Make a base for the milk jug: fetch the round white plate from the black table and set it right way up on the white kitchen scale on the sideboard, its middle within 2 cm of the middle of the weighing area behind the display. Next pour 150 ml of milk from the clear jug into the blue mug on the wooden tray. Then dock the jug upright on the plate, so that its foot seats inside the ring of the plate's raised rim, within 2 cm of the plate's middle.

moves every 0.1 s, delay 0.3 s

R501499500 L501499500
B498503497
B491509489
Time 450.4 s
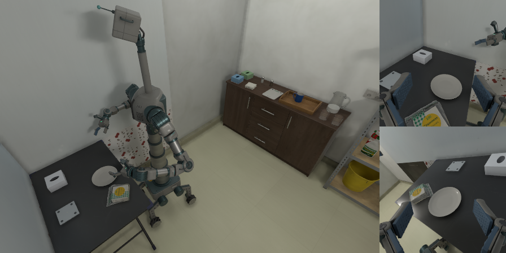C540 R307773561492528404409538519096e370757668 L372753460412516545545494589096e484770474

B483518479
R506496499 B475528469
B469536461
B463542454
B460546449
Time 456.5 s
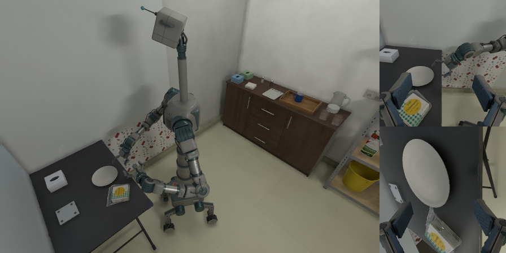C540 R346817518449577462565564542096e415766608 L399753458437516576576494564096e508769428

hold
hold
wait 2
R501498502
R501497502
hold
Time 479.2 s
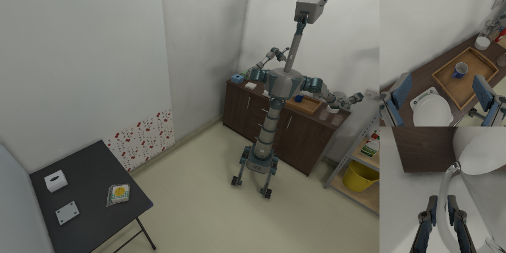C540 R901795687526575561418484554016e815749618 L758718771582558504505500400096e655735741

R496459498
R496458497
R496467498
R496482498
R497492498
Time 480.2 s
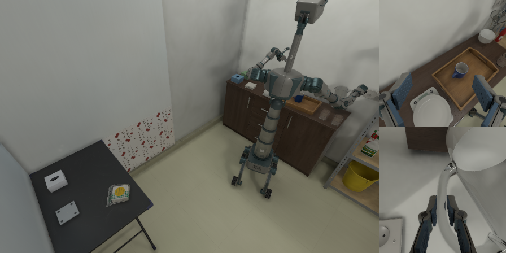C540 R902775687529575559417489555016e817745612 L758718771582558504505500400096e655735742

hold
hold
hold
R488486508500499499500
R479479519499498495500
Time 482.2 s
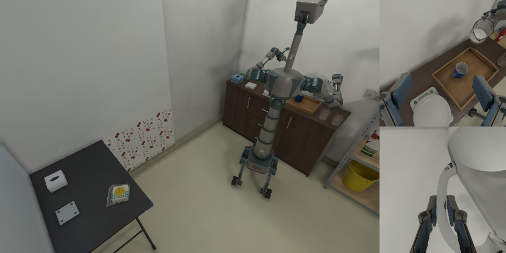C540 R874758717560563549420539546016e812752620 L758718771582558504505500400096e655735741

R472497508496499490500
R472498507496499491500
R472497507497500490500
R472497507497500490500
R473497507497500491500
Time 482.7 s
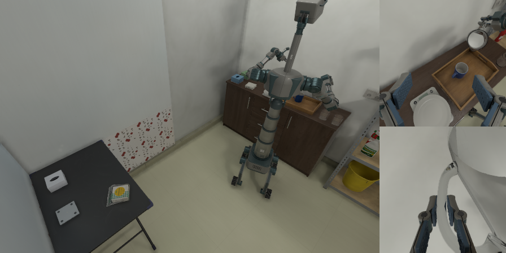C540 R860759723572553545431559541016e808756624 L758718771582558504505500400096e655735742

R482496504498499495500
hold
R498495498500500500500
hold
hold
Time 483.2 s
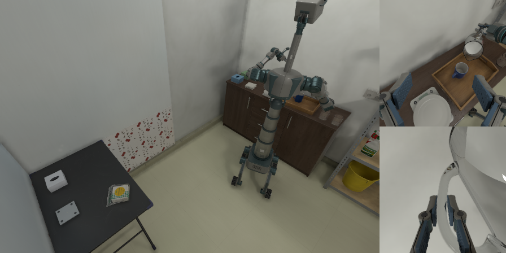C540 R848760728580543542442573537016e803760628 L758718771582558504505500400096e655735741

hold
hold
R495494500500500498500
R494494501500500497500
R493494501500501496500
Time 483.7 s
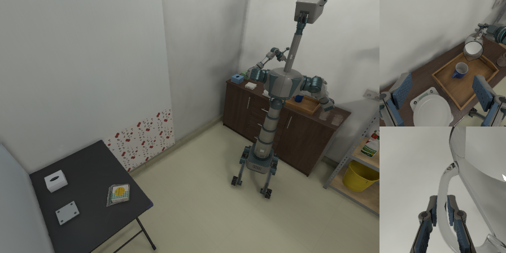C540 R848760728580543542442573536016e803760628 L758718771582558504505500400096e655735741

R493494501499501496500
R493495502499501496500
R493494502500501496500
R493494501500500497500
R493494501499500497500
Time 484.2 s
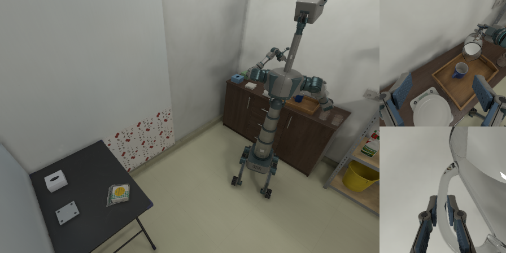C540 R847760729583538540447577536016e802761629 L758718771582558504505500400096e655735741

R493494501499500496500
R493495501499500496500
R494495501500500497500
R495495500500501497500
R495495500499501497500
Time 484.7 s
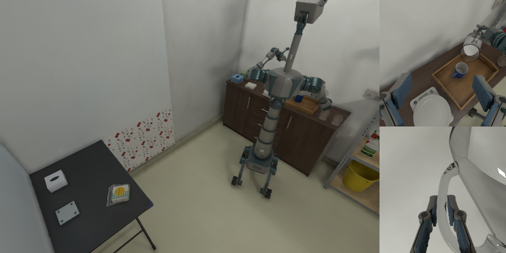C540 R845759730586533539453581535016e801761631 L758718771582558504505500400096e655735741

R494496500499500497500
hold
R495497499499500498500
R495496499499500497500
R495496499
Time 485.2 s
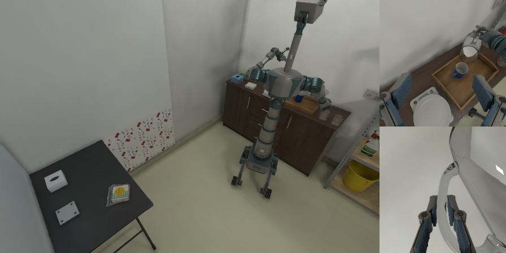C540 R843759731588529538457583535016e800762633 L758718771582558504505500400096e655735741

R495496499500500498500
R495496500499500497500
hold
R496495499500500498500
R496496499500500498500
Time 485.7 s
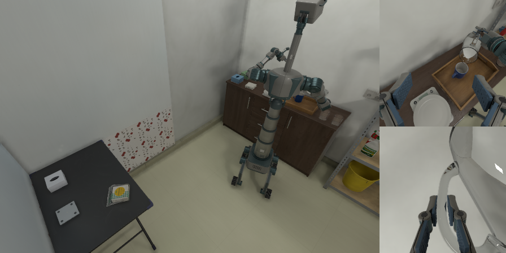C540 R842760732589527538460585534016e800762633 L758718771582558504505500400096e655735741

R495496499
R496496499499500498500
R496495499
R496496499500500498500
R496495499500500498500
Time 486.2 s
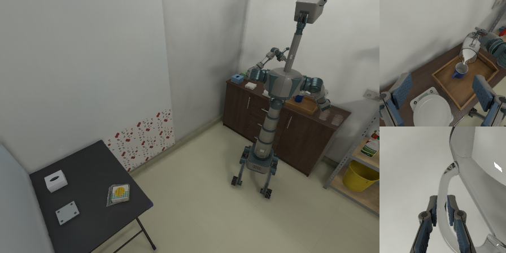C540 R841761732589525537462586533016e799762633 L758718771582558504505500400096e655735741

R497496498
R497495498500500498500
R496495499
R496494499499500498500
hold
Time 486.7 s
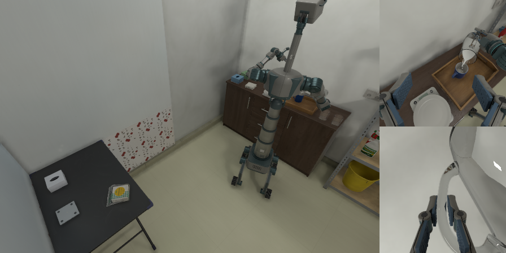C540 R840761732590524537464587532016e799763633 L758718771582558504505500400096e655735741

hold
hold
hold
hold
R498496499
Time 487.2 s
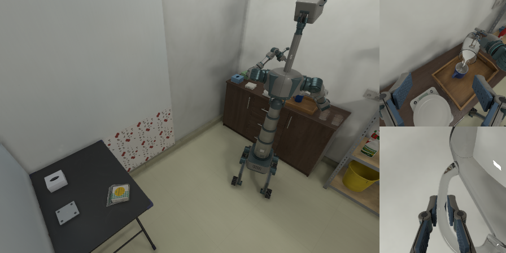C540 R840761732590523537465588532016e799763633 L758718771582558504505500400096e655735741

hold
hold
hold
hold
hold
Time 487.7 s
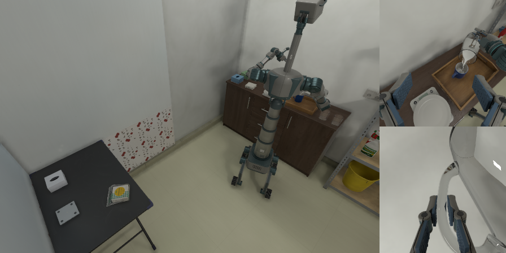C540 R840761732590523537465588532016e799763633 L758718771582558504505500400096e655735741

R498495498
hold
R497494499500500498500
hold
R496494499500500498500
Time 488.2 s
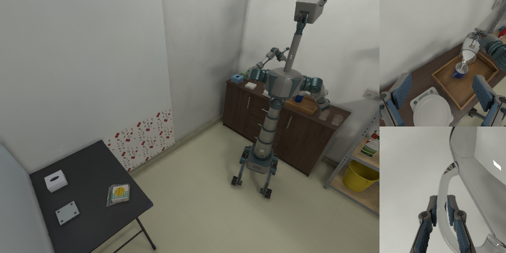C540 R840761732590523537465588532016e799763633 L758718771582558504505500400096e655735741

R496494499499500498500
R495494499499500498500
R496493499500500498500
R496493499500500497500
R496494499
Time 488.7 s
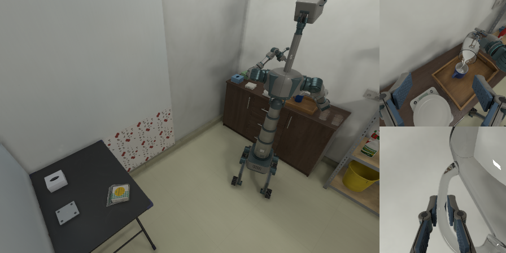C540 R840761733590522537466589531016e799763634 L758718771582558504505500400096e655735741

R496495500499500498500
R496494500
R497494499
hold
hold
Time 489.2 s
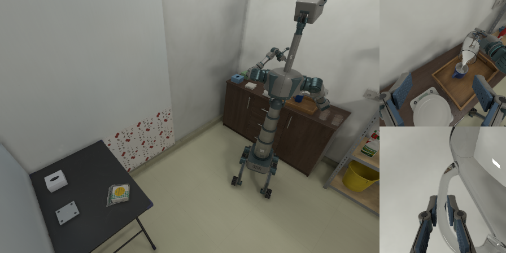C540 R839760733591520537468590530016e798763634 L758718771582558504505500400096e655735741

hold
hold
hold
hold
R497494499500500498500
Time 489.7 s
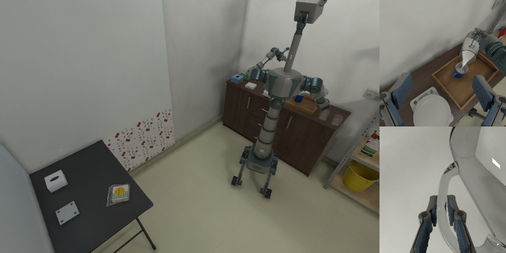C540 R839760733591520537468590530016e798763634 L758718771582558504505500400096e655735741

R496494499
R496494499499500497500
R496494499
R496494499
R495494499500500498500
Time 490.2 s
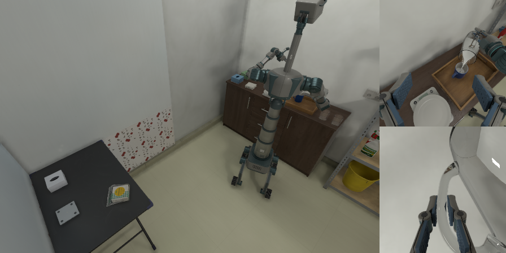C540 R838759733591519537469590530016e798763634 L758718771582558504505500400096e655735741

R495494500500500497500
R496494500
R496494499499500498500
R496494499
R496494499
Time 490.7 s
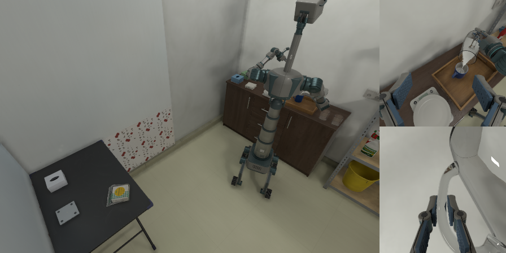C540 R837759733592517536471591530016e798763635 L758718771582558504505500400096e655735741

R497494499500500498500
hold
hold
hold
hold
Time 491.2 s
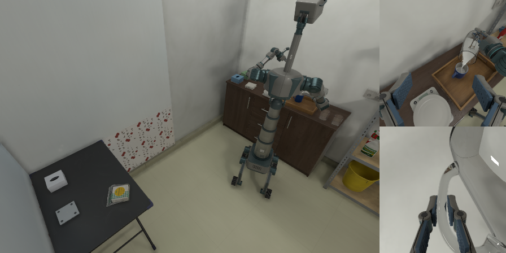C540 R837758734592516536472592529016e798763635 L758718771582558504505500400096e655735741

hold
hold
hold
hold
hold
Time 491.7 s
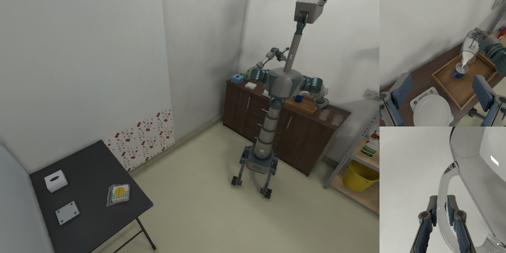C540 R837758734592516536473592529016e798763635 L758718771582558504505500400096e655735741

hold
hold
hold
hold
hold
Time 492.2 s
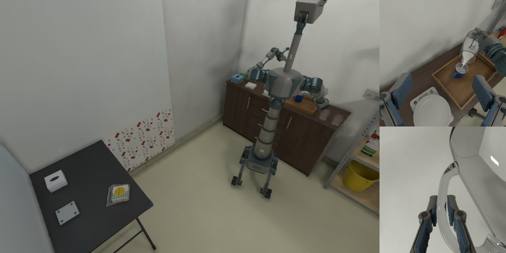C540 R837758734592516536473592529016e798763635 L758718771582558504505500400096e655735741

hold
hold
hold
hold
hold
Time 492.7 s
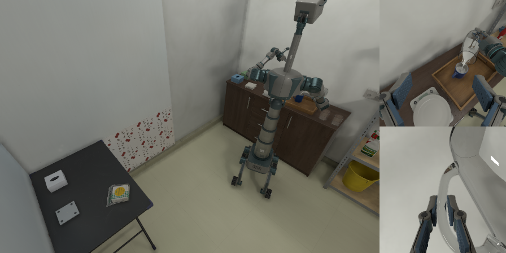C540 R837758734592516536473592529016e798763635 L758718771582558504505500400096e655735741

hold
R498496498
R501498497501500501500
R505501496502500504500
R506502496502500505500
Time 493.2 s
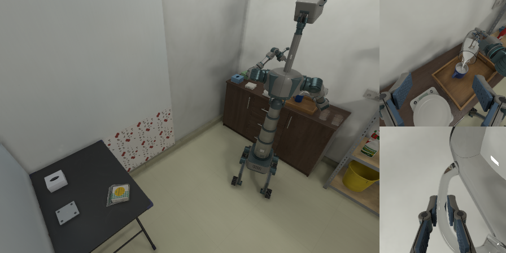C540 R837758734592516536473592529016e798763635 L758718771582558504505500400096e655735741

R506502496501500504500
R504498496501500503500
R502495497501500502500
R500493498501500501500
R499493498500500500500
